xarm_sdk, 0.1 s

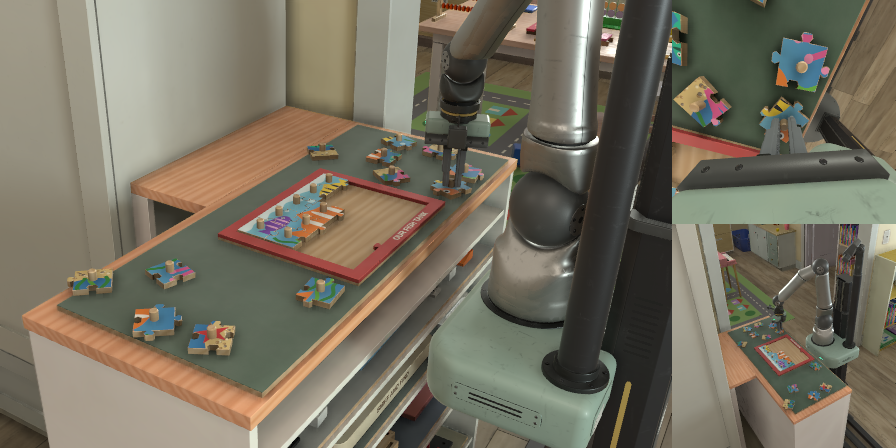R 271 -195 35, 0 0 -100, -91 -41 0, 11. Base. Camera -223 1082 643, 44 -77 -46, -86 -51 3
arm.set_servo_cartesian([271.4, -194.6, 34.6, -180.0, 0.1, -66.0])
arm.set_gripper_position(84)
base.move(0.0, 0.0, 0.0)

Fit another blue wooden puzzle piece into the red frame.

arm.set_servo_cartesian([272.7, -192.8, 51.6, -180.0, 0.1, -66.0])
arm.set_gripper_position(0)
base.move(0.0, -0.1, 0.0)
